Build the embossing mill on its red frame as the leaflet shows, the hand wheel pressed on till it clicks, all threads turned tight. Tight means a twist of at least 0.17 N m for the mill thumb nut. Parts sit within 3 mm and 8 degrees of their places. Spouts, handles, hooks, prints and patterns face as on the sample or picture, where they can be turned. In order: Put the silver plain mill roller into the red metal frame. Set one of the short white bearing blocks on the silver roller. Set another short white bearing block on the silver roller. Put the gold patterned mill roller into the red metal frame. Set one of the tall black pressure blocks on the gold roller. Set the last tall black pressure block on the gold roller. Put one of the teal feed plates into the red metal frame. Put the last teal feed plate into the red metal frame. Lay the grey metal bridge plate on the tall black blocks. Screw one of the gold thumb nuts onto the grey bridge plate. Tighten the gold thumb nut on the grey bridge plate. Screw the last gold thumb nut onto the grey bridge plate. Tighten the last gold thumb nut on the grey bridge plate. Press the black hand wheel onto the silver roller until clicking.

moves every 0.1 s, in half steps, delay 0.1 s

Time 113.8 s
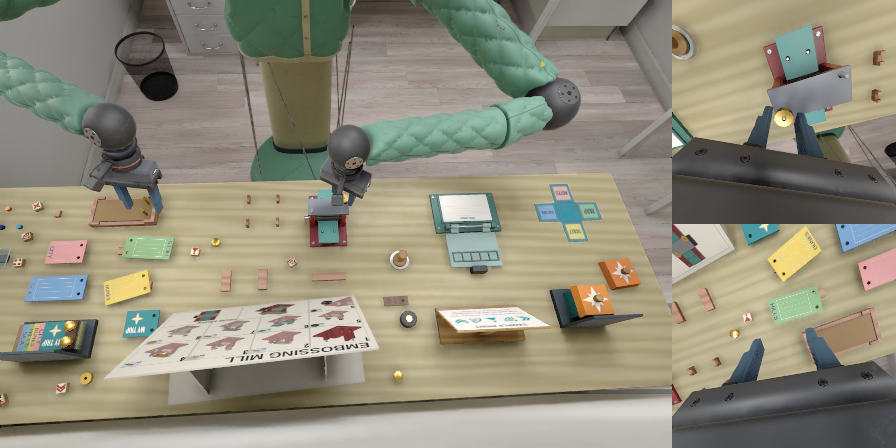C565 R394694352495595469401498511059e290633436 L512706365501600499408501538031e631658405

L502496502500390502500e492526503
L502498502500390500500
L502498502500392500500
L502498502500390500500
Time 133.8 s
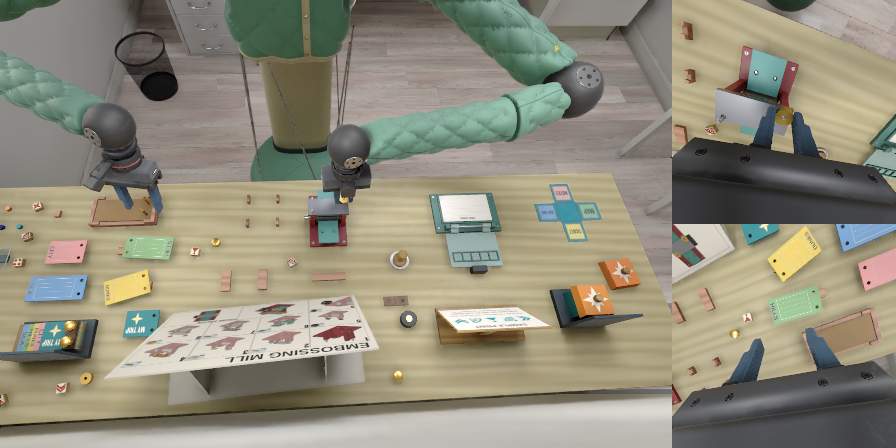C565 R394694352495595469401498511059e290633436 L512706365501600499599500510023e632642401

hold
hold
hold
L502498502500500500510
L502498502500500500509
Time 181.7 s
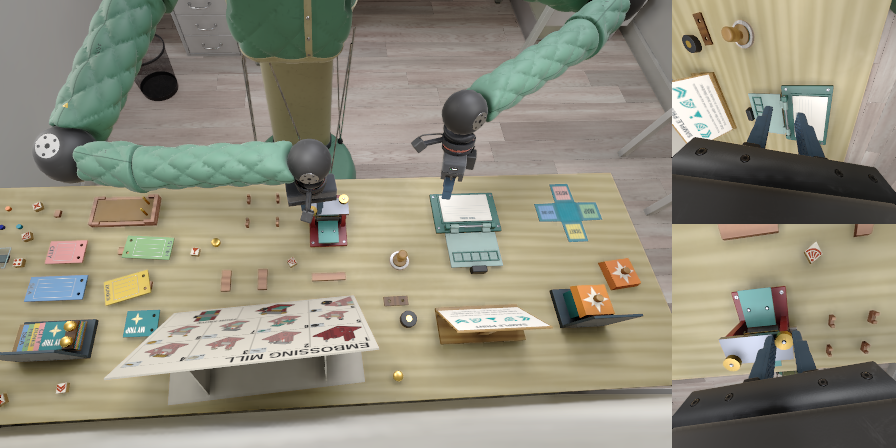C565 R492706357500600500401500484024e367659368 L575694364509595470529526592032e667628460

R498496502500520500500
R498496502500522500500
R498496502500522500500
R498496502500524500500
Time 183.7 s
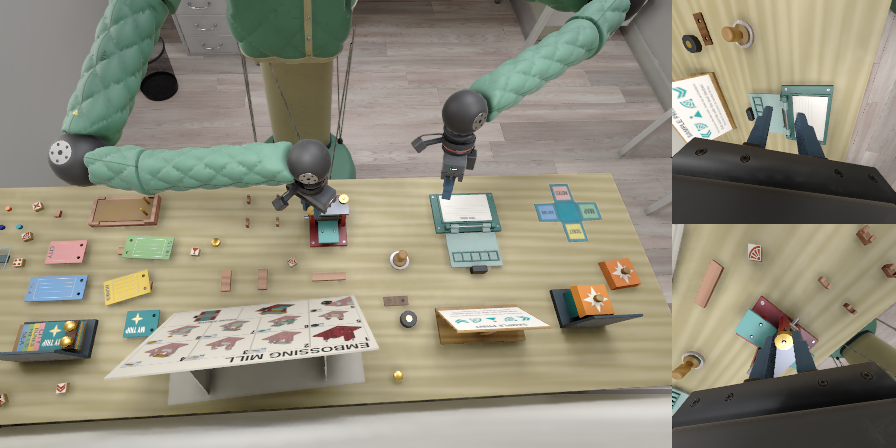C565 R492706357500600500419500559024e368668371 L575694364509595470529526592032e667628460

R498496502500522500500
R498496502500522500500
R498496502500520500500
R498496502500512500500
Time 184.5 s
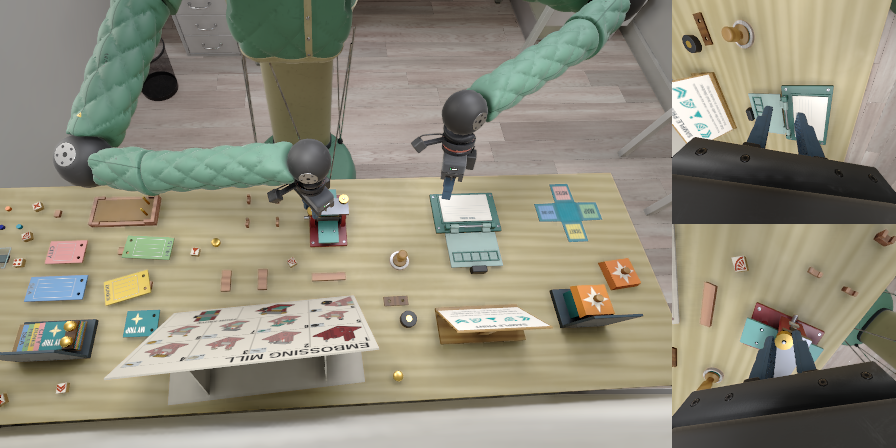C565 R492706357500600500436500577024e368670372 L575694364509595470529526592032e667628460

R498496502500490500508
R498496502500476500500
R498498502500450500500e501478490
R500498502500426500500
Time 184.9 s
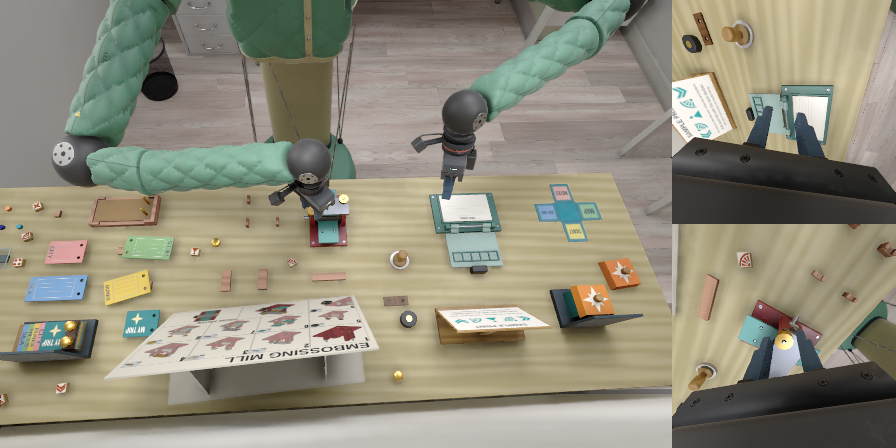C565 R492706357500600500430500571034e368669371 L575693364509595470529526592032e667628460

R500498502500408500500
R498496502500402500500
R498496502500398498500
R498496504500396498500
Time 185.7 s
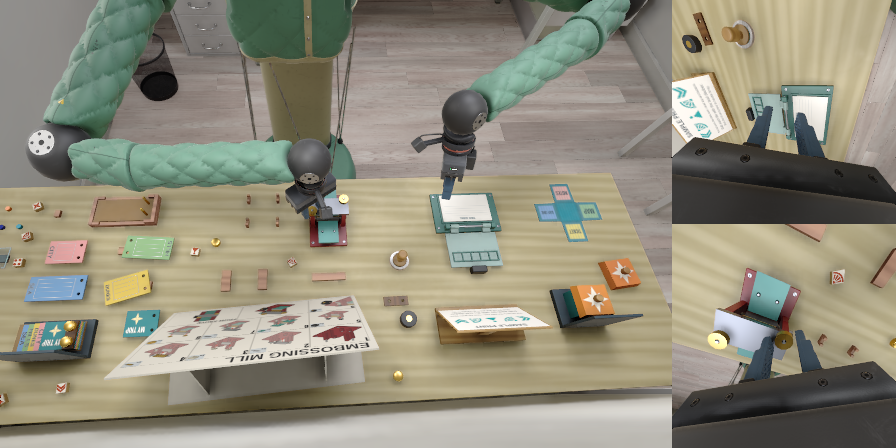C565 R492706357500600500420500440032e366656367 L575694364509595470529526592032e667628460

R500496502500396498500
R498498502500398498500
R498498502500396500500
R498496502500396500500
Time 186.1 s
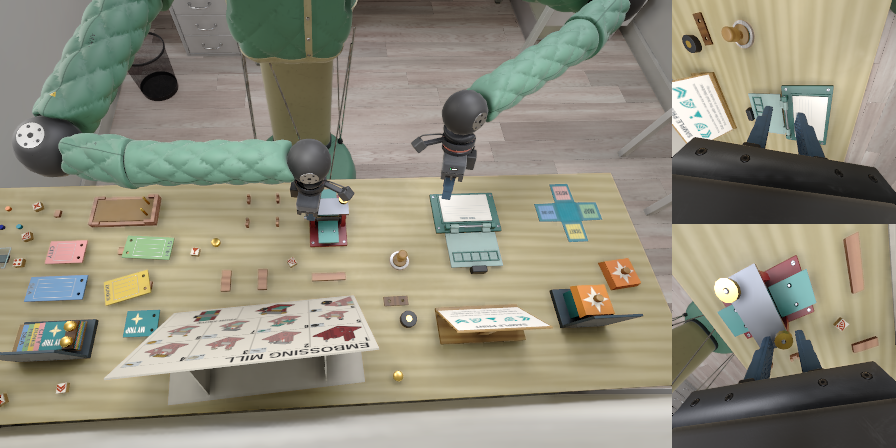C565 R492706357500600500495500400032e366649365 L575694364509595470529526592032e667629460

R498496502500396500500
R498498502500396500500
R500498502500396500500
R498496502500396500500e507474492
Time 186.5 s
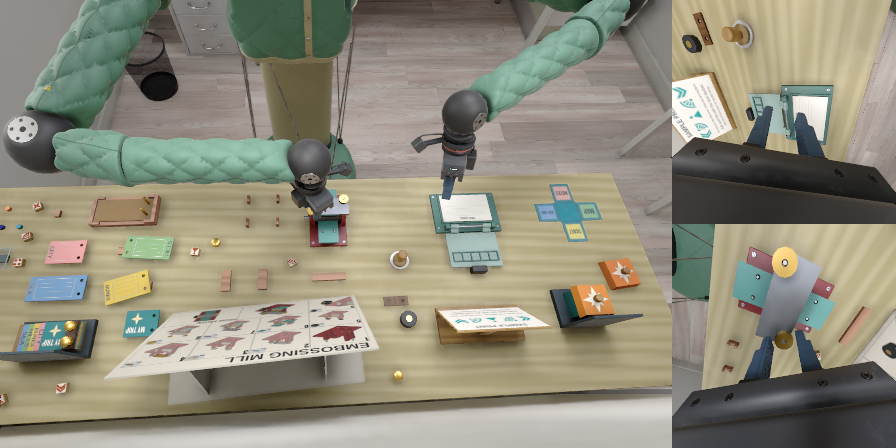C565 R492706357500600500560500420032e366643364 L575694364509595470529526592032e667629460

R498496502500396498500
R498496502500396498500
R498498502500396500500
R500498502500398500500
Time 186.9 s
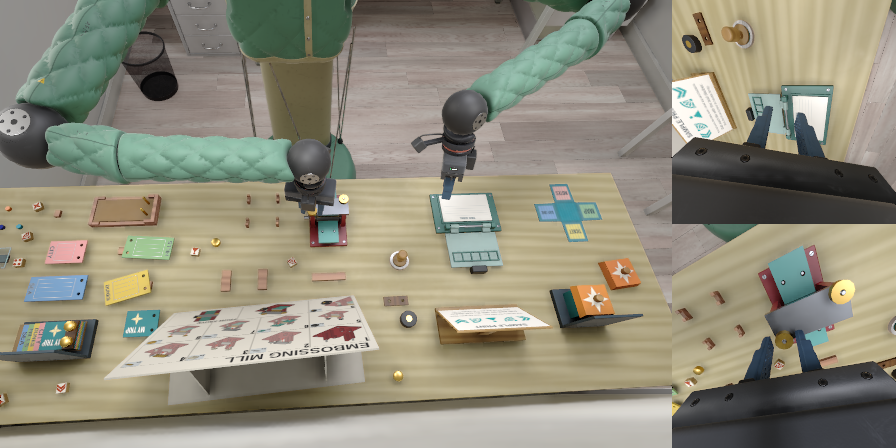C565 R492706357500600500600500497032e366638363 L575694364509595470529526592032e667628460

R498498502500398500500
R498496502498394500500
R498496502498396500500e506480494
R498498504500402500500
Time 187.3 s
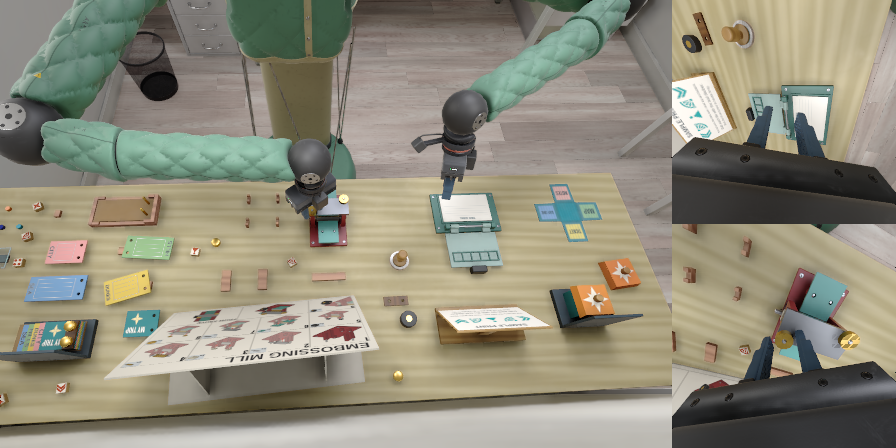C565 R492706357500600500574500568032e367633362 L575694364509595470529526592032e667628460

R498496502500440500500
R498496502500482500500
R498498502
R498498502500500500500
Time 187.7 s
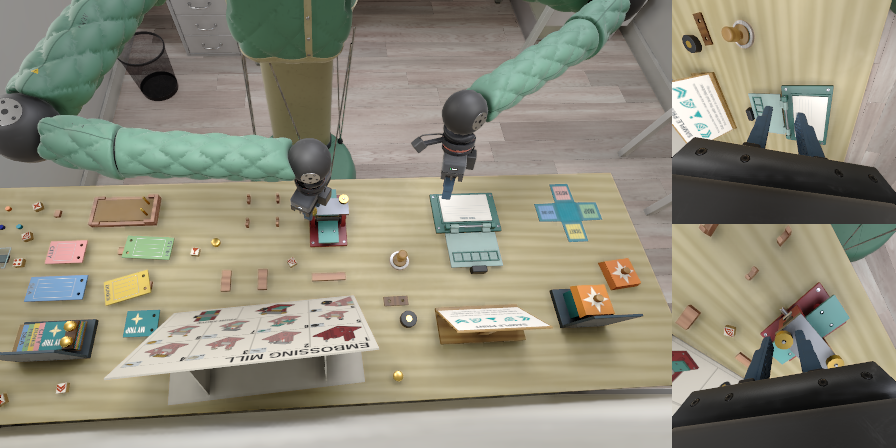C565 R492706357500600500544500590032e367630361 L575694364509595470529526592032e667628460

hold
R498498502500502500488
R498498502500510500500
R498496502500522500500
R498496502500550500500
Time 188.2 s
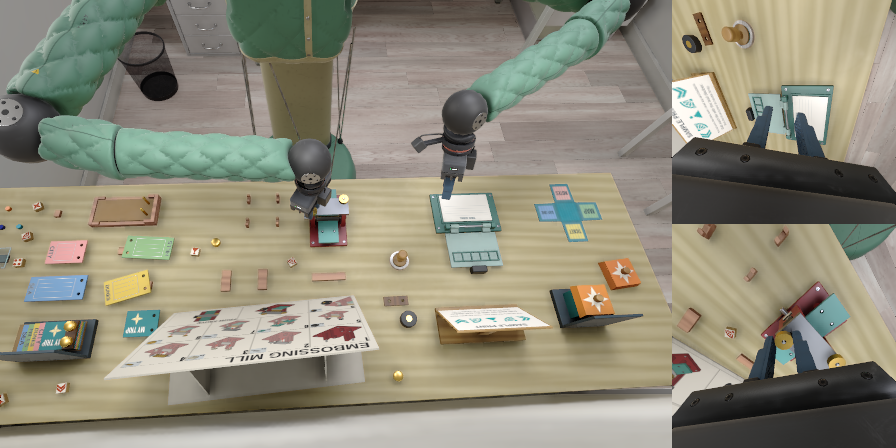C565 R492706357500600500549500587024e367631361 L575694364509595470529526592032e667628460

R498496502500572500500
R498498502500562500494
R498498502500500500500
hold
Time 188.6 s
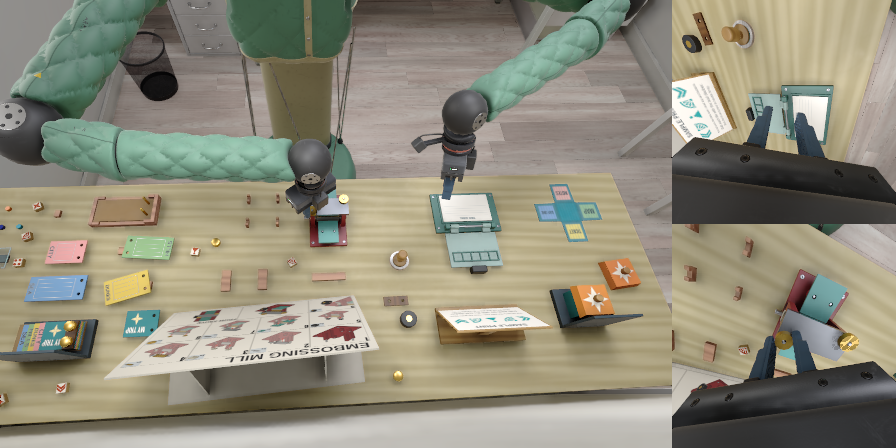C565 R492706357500600500578500562024e367633362 L575693364509595470529526592032e667629460

hold
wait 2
R498498502500500500490
R498498502500508500500
R498498502500518500500
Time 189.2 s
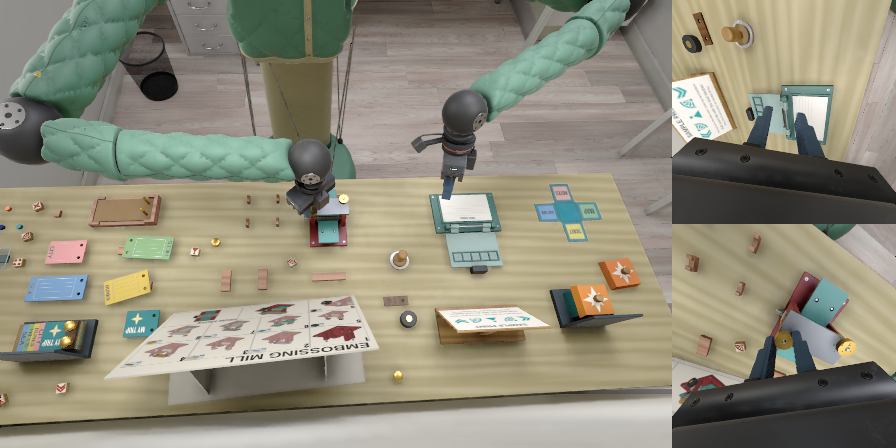C565 R492706357500600501573500569023e367633362 L575694364509595470529526592032e667629460

R498498502500524500500
R498498502500524500500
R498498502498518500500
R498498502498512500500
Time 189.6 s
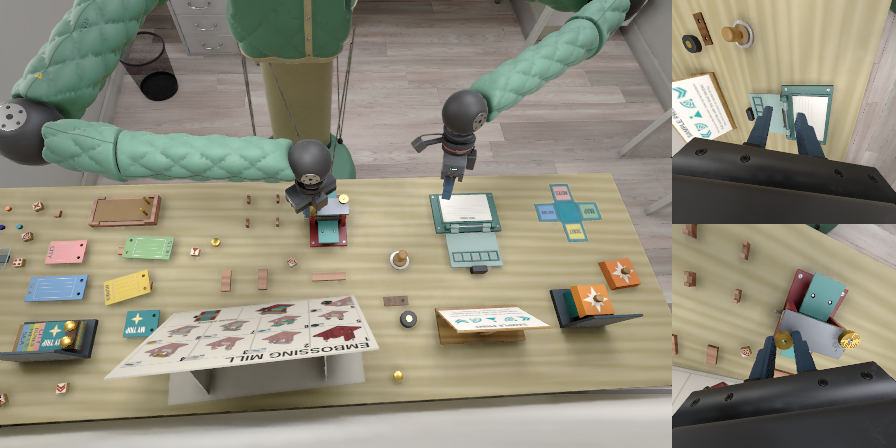C565 R492706357500600501581500558024e367634362 L575694364509595470529526592032e667629460

R498498502500510500500
R498498502500510500500
R498498502500510500500
R498498502500510500500
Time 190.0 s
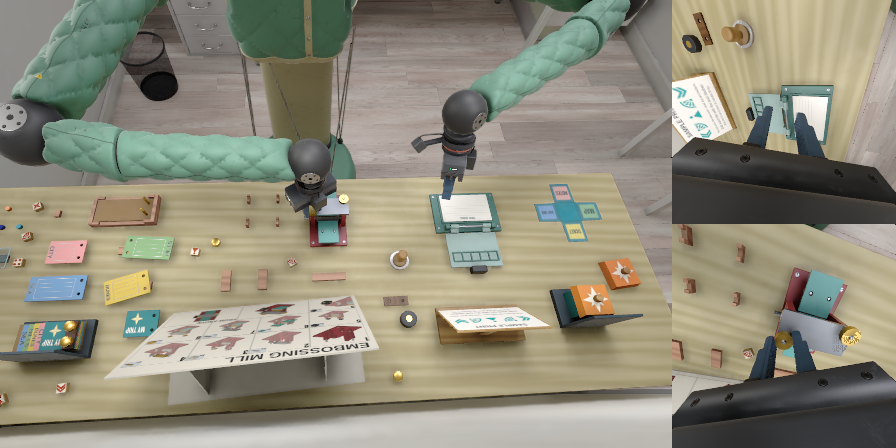C565 R492706357500600500586500552023e367634362 L575694364509595470529526592032e667629460

R498498502500510500500
R498498502500510500500
R498498502500510500500
R498498502500498500500
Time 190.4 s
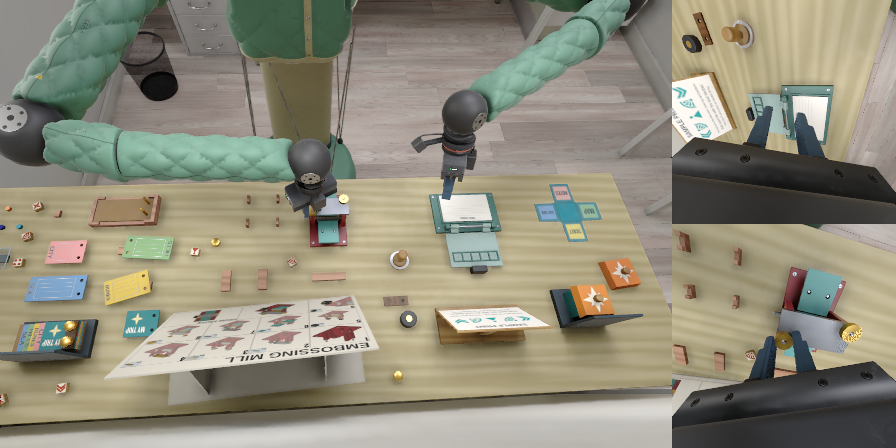C565 R492706357500600500588500547023e367635362 L575694364509595470529526592032e667629460

hold
hold
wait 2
R498498502500500500510
R498498502500500500509
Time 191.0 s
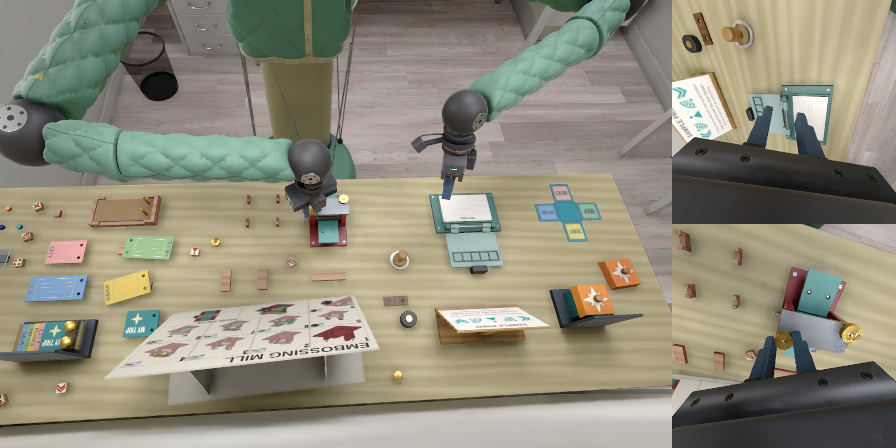C565 R492706357500600501588500548023e367635362 L575694364509595470529526592032e667629460

hold
hold
hold
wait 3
R502476498498502500521 L519496509500494500500
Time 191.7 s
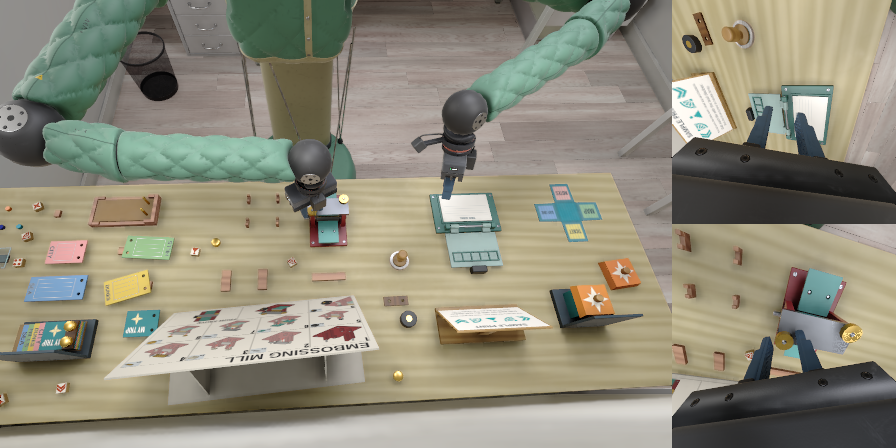C565 R492706357500600501588500548032e367635362 L575693364509595470529526592032e667628460

R511454489496506500500 L545496519500486500500
R541450463490518503500 L578496530500478502500
R569464435483530507500 L602496538500472502500
R588480416479538507500 L621498543500466502500
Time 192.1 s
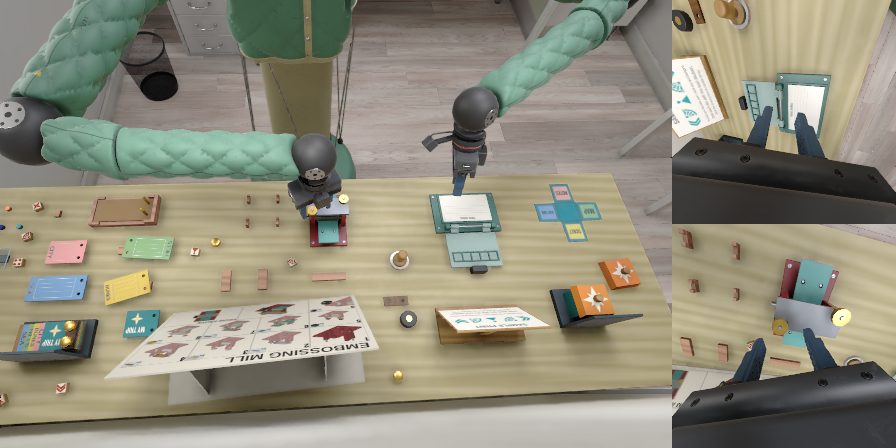C565 R494700355500600498589501545053e371631360 L582693367510595471522526594032e669626470

R591496410477542506500 L623498545500464502500
R591510408474542504500 L617496543498466502500
R589520408472542502500 L607494540498468502500
R587526412472540498500 L582494532498476500500
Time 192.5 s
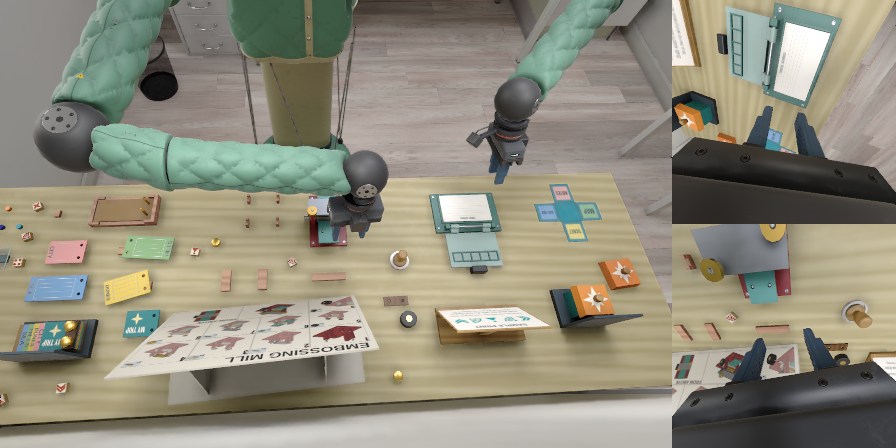C565 R516698333491598483599512512053e396628354 L611694377516595474494527596032e671617494

R589528412472540496500 L555494522498482498500
R591530410472540496500 L527496512
R589530412472538496500 L508498505500498500500
R584530416470534494500
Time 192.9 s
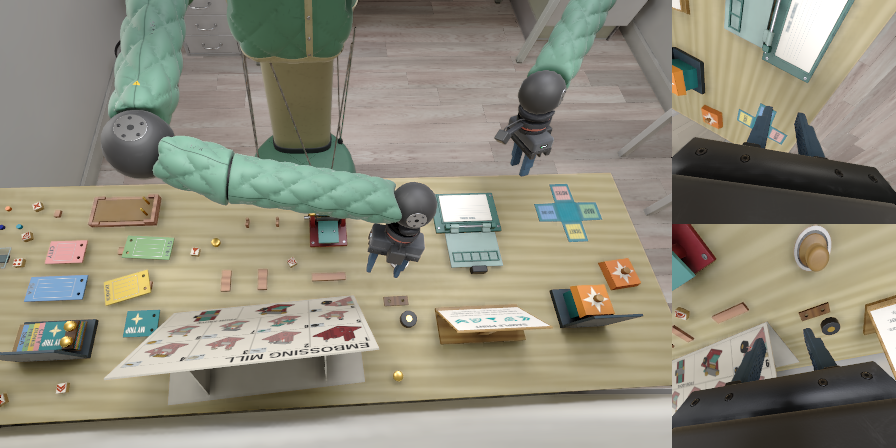C565 R536705314484593468597510479053e421631353 L625693381520595476481528594032e670613505

R580530422470532494500
R548534445480520495500
R518536471490508495500
R497524488494502498500
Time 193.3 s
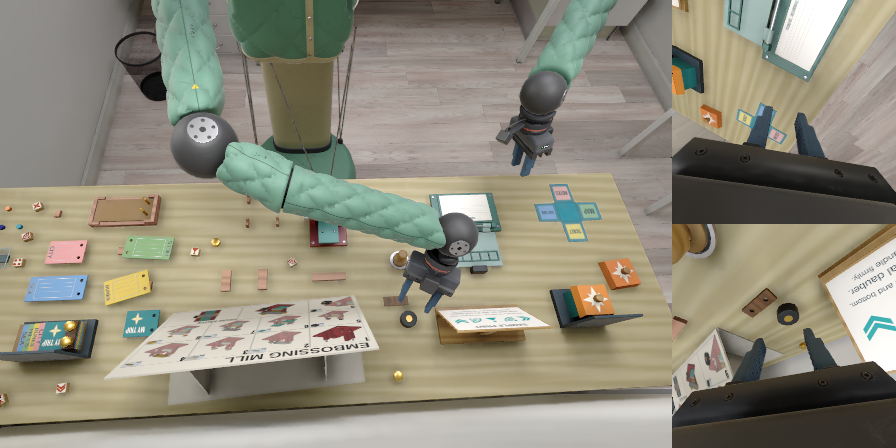C565 R552712298478587456590501457053e444636357 L625694381519595476481528594032e670613505

hold
hold
R500496502500500500500
R500498502
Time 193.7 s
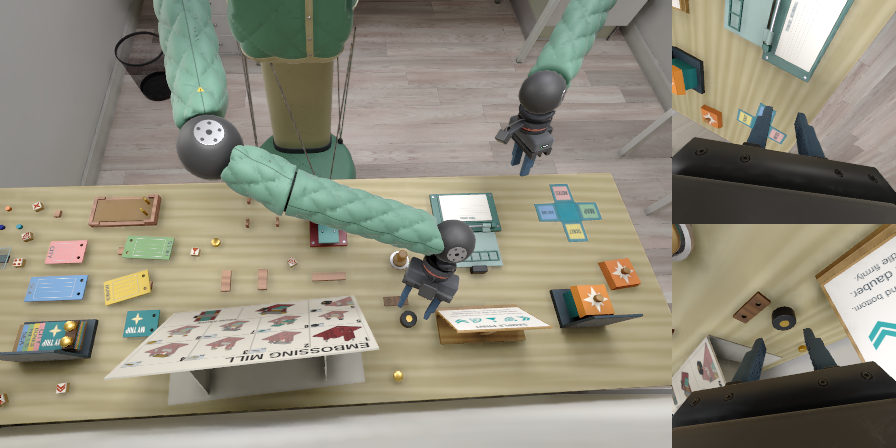C565 R552715296478586454590499456053e445637357 L625693381519595476481528594032e670613505

hold
R498504500
R496510498500502500500
R498520496
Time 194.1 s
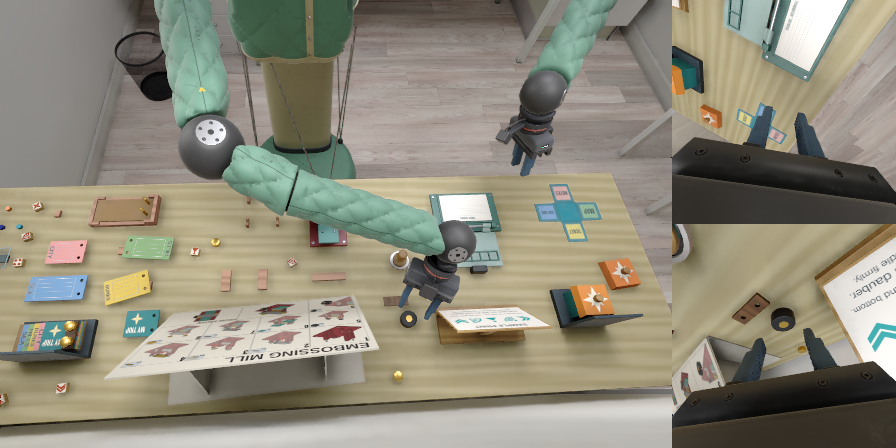C565 R552716296478586455590500456053e446638357 L625693382519595476481528594032e670613505

R498528494500502500500
R496534494
R494532494500502500500
R494524496
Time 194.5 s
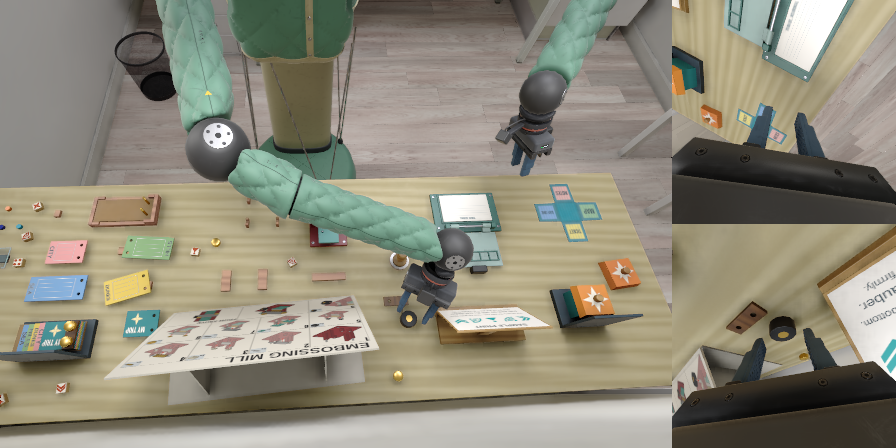C565 R552723294477587455589500455053e448641359 L625693381519595476481528594032e670613505

R496514498
hold
hold
R498496502
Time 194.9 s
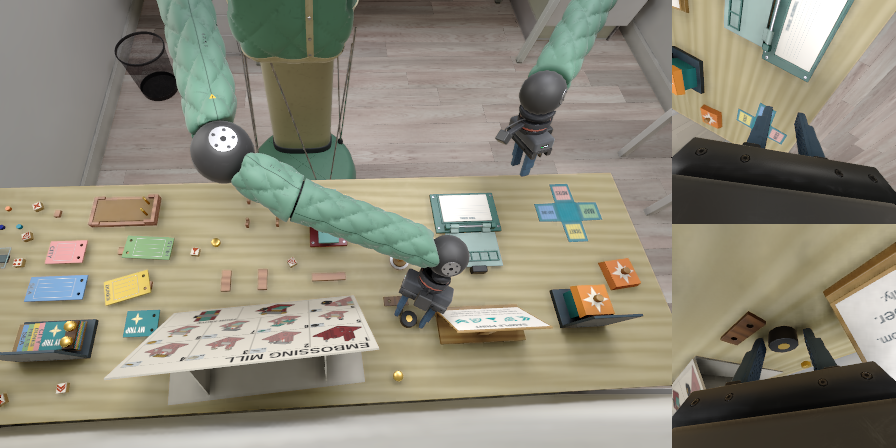C565 R552727293477587455589500454053e449644359 L625693381519595476481528594032e670613505

hold
R498498502500500500474
hold
hold
hold
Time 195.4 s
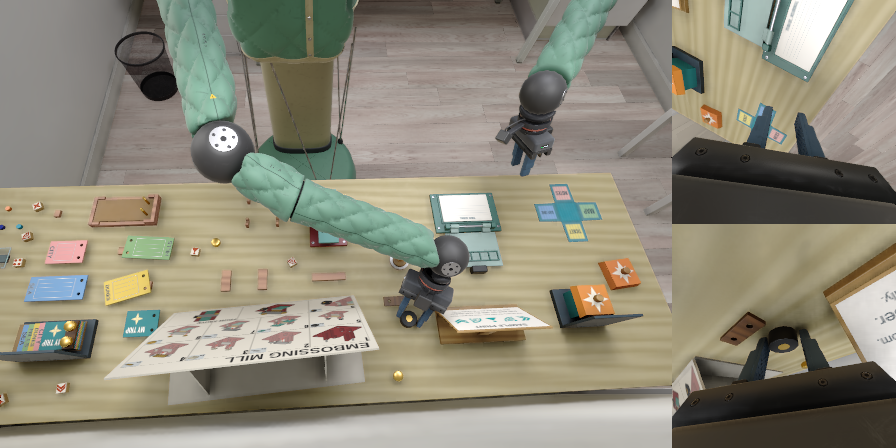C565 R552727293477587456589500454039e449644359 L625693381519595476481528594032e670613505

hold
hold
R496474504
R489454507500502496500
R464448525503508480500e433500485
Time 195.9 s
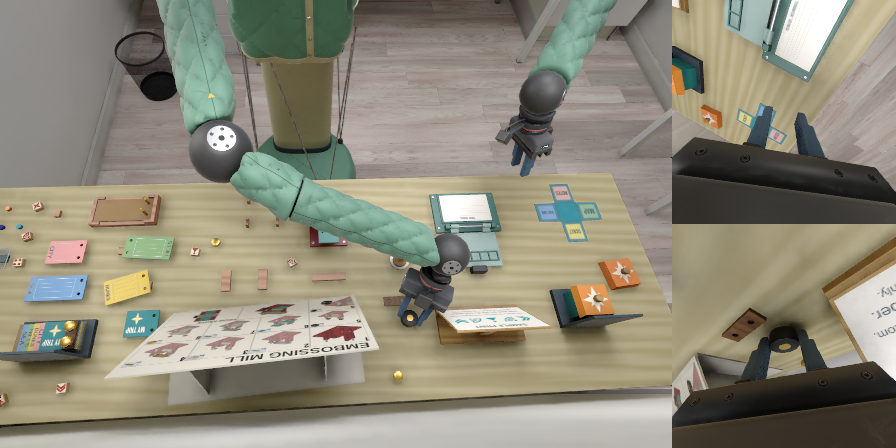C565 R552724293477587455589500454039e449643359 L625694381519595476481528594032e670613505

R435454545509514463500e375506477
R414460556511520453500e345504481
R409464562516522451500
R409468568518522451500
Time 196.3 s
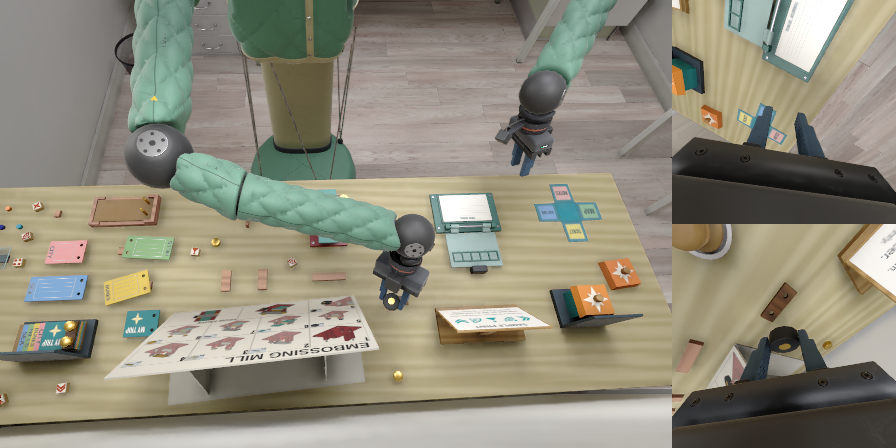C565 R537715303498593462580479444039e422641354 L624693381519595476481528594032e670613505

R407468569520524449500
R405468571524526450500
R403466571526524450500
R400464573530524448500
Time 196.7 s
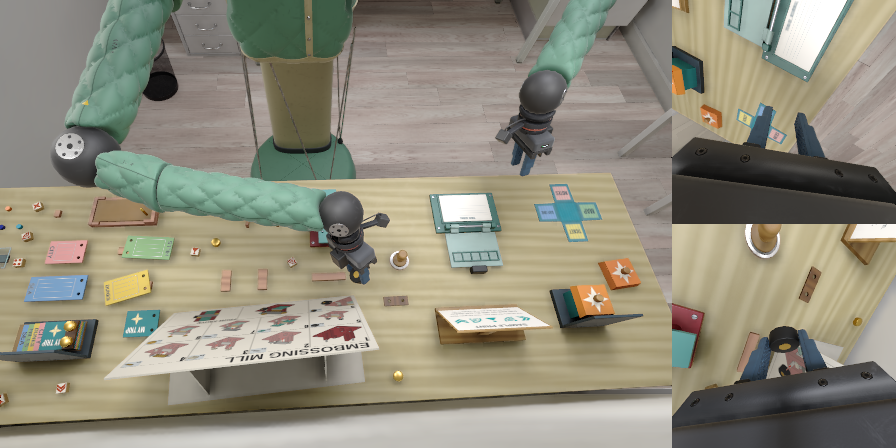C565 R520709316523593473560464429039e384649359 L625693382519595476481528594032e670613505

R400464573532524450500
R404472575534522452500
R406482579536522450500
R414500584540520451500
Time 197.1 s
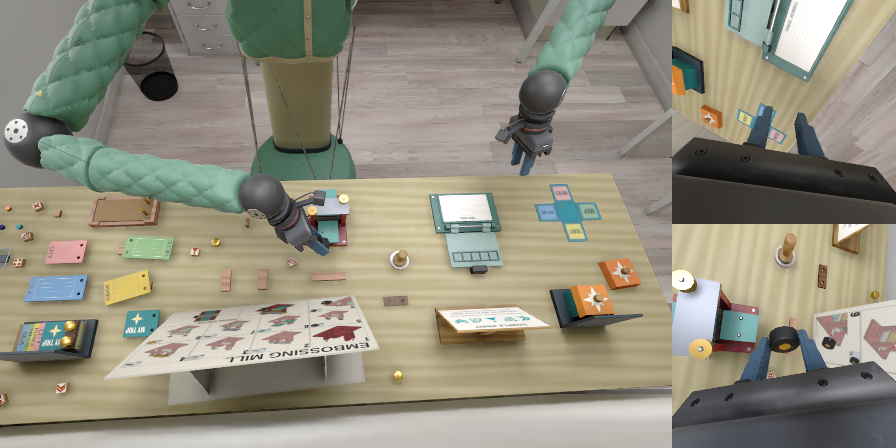C565 R498702332553584486532465412039e349660377 L625693382519595476481528594032e670613505

R419522590542518451500e387552620
R433542589539516455500 Le503512488
R444556586539514461500
R469560564530508472500
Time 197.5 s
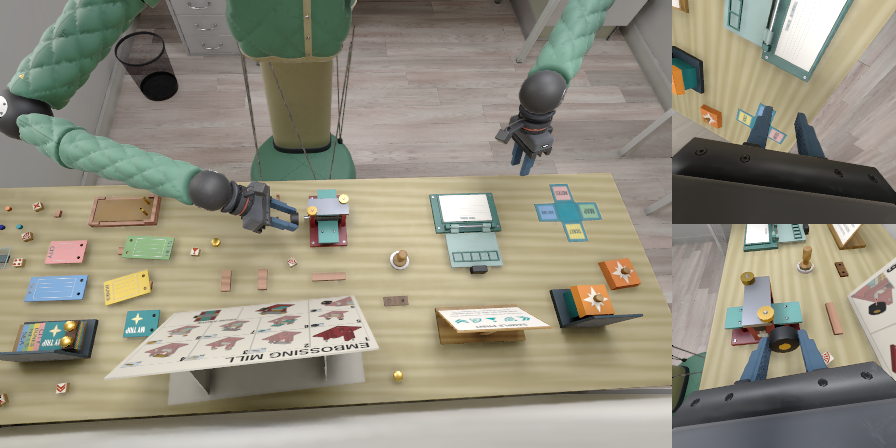C565 R480707353580560499508489401039e323671403 L625693382519595476481528594032e670613505

R493556540517504481500
R512546521509502491500
R517536509
R514522503
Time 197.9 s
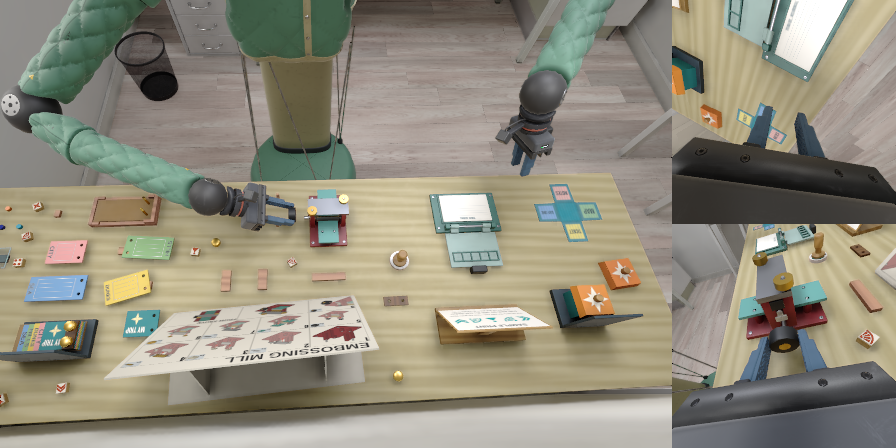C565 R479719360587549504504500400039e319680415 L625694381519595476481528594032e670614505

hold
hold
hold
hold
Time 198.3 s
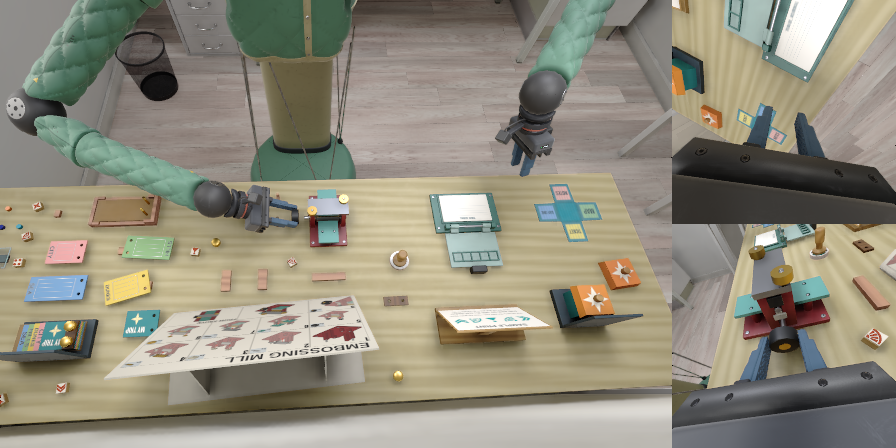C565 R481721360587550503504500400039e320682415 L625693381519595476481528594032e670614505

R502500502
R506502502
R508502503
R510502501498498502500
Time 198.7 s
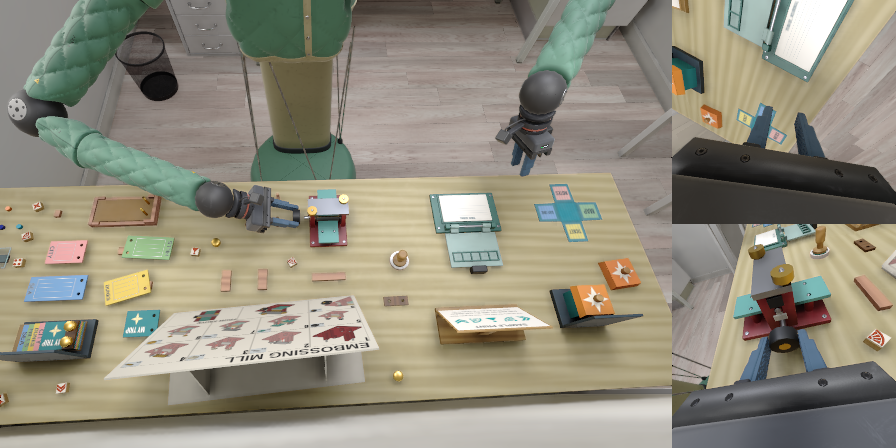C565 R481721360587550504504500400039e321683414 L625693381519595476481528594032e670614505

R508502501
R508500503500500500500
R508498503
R508498503
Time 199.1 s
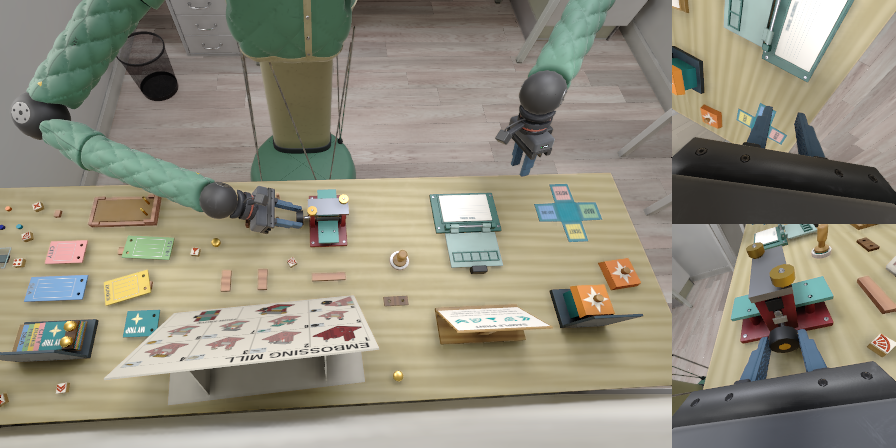C565 R484722360586550504505500400039e323684413 L625693381519595476481528594032e670614505

R508498503
R508498503
R508498503
R508498503
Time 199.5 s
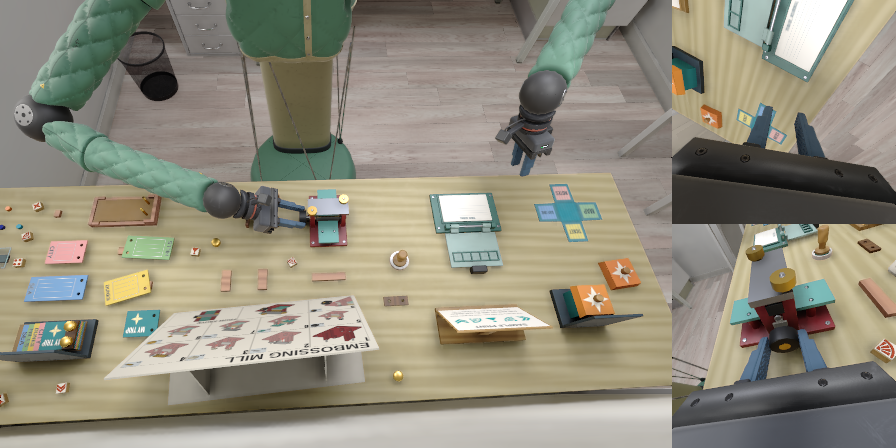C565 R486722360586550504504500400039e324685412 L625693381519595476481528594032e670614505

R508498503
R508498503
hold
R498498502
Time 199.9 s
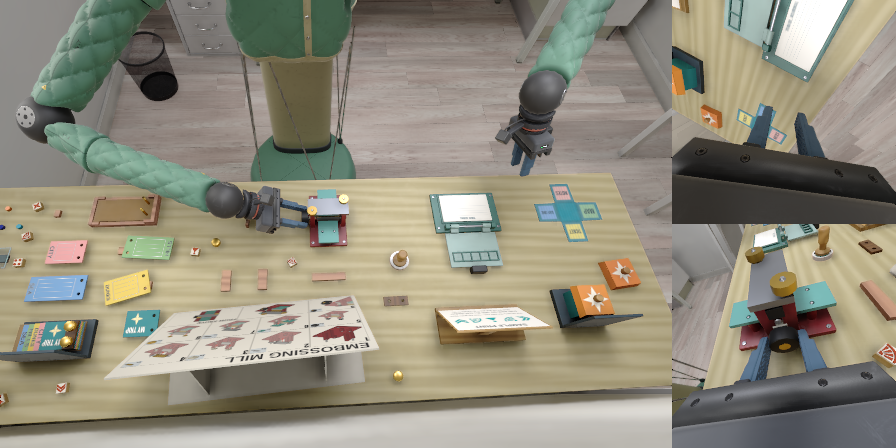C565 R487722360586550504504500400039e325685411 L625693381519595476481528594032e670614505

hold
hold
hold
hold
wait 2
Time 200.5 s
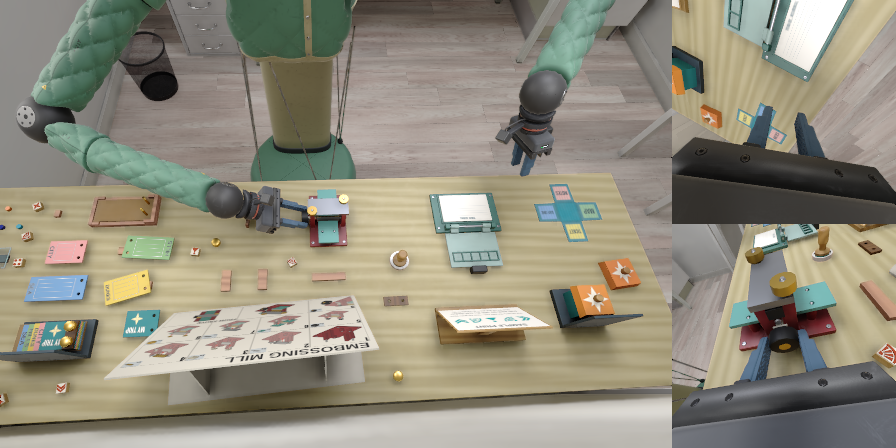C565 R487722360587550504504500400039e325685411 L625693381519595476481528594032e670614505

R496498504
hold
R494498502
hold
R494498502
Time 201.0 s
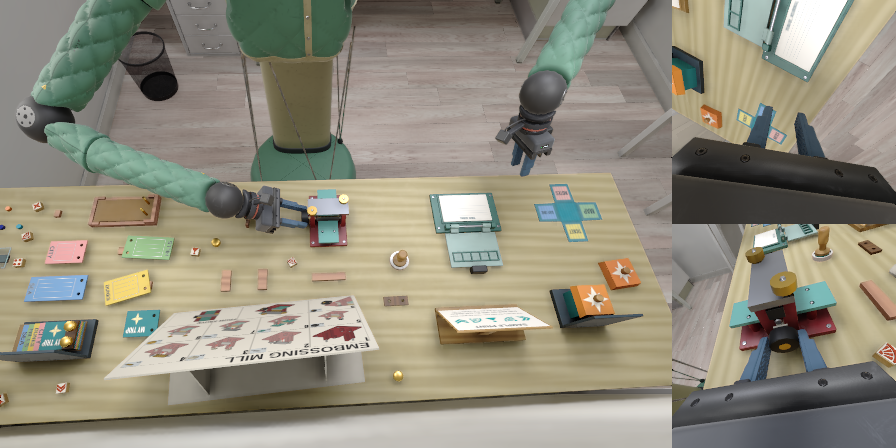C565 R487722360587550504504500400039e325685411 L625693381519595476481528594032e670614505

hold
hold
R494498502
hold
hold
R498498502500500500500
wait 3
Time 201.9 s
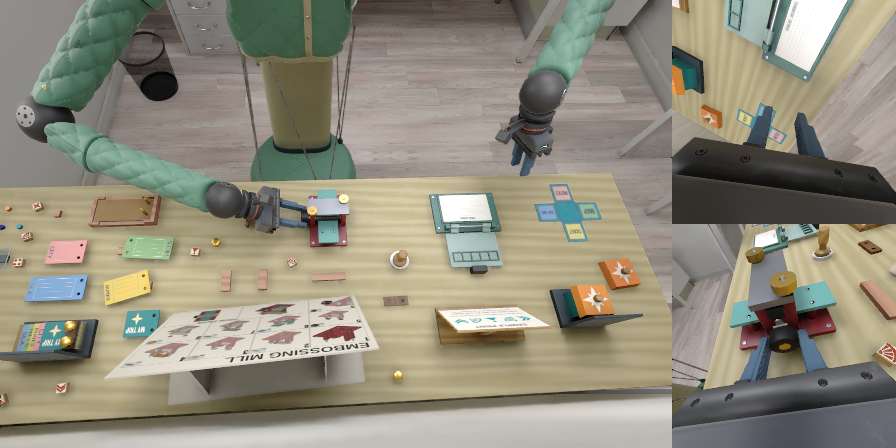C565 R487722360587550504504500400039e325685411 L625693381519595476481528594032e670614505

R498498502
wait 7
R498498502500500500510
R498498502500500500507
hold
hold
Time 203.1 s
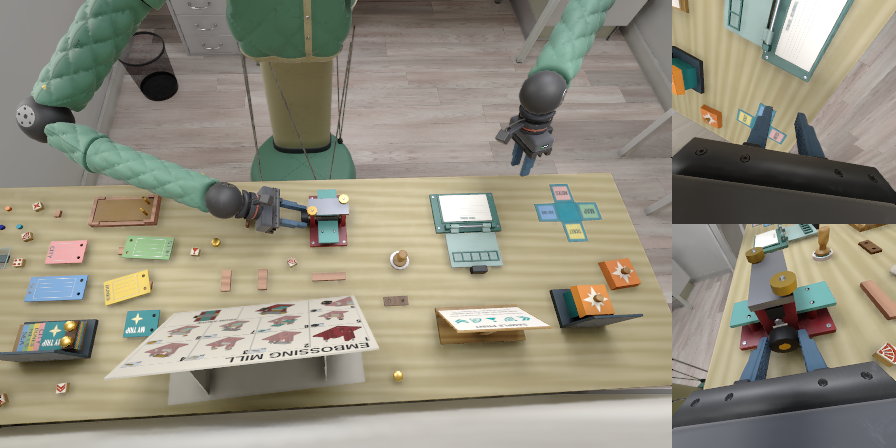C565 R487722360587550504504500400048e325685411 L625693381519595476481528594032e670614505

R500496502
hold
hold
hold
hold
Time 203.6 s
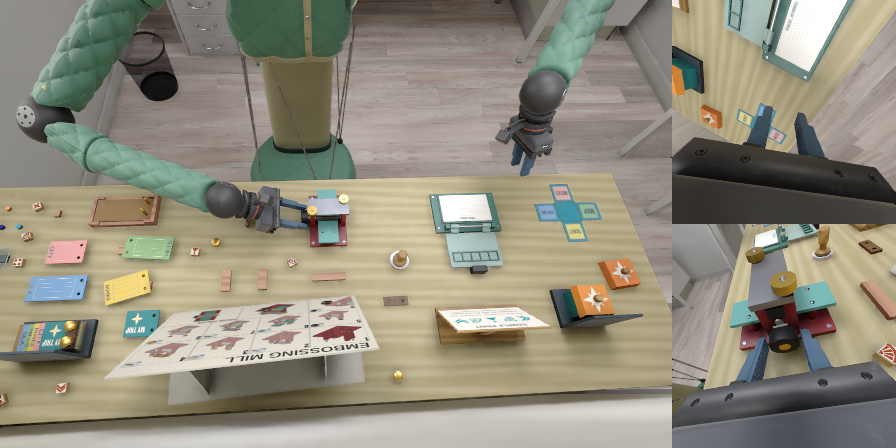C565 R487722360587550504504500400046e325685411 L625693381519595476481528594032e670614505

hold
R484492501498500500510
R468484502
R452472501500500504500
R442460500499500508500
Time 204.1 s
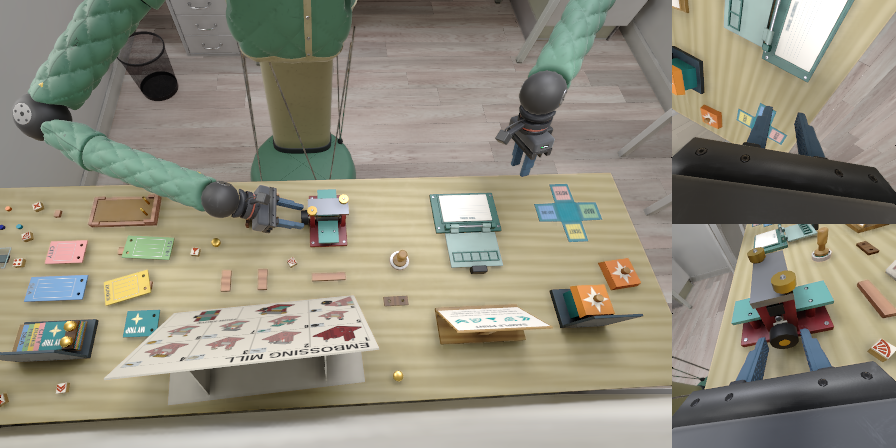C565 R484721360587550504504499400054e323684413 L625693381519595476481528594032e670614505

R446444500499500514500
R452434499500500522500
R460432499500500526500
R466436500498500524500
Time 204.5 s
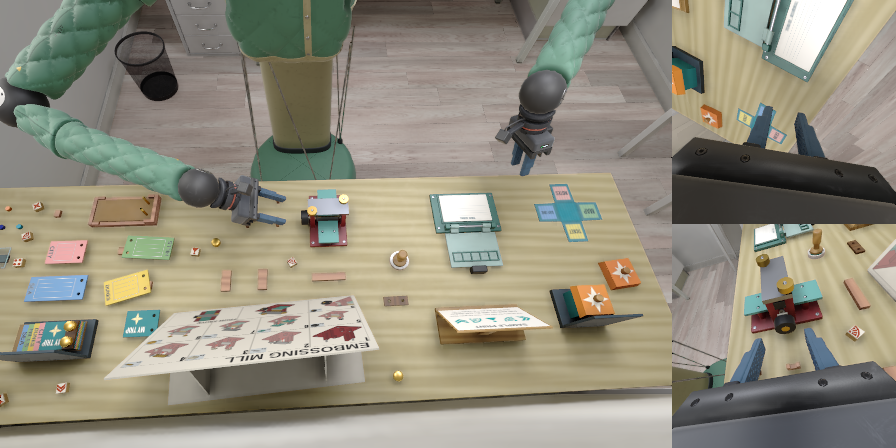C565 R473710360581559503504500400056e315672414 L625693382519595476481528594032e670614505

R472452502499500518500
R480466503499500512500
R490482501500500506500
R496492502
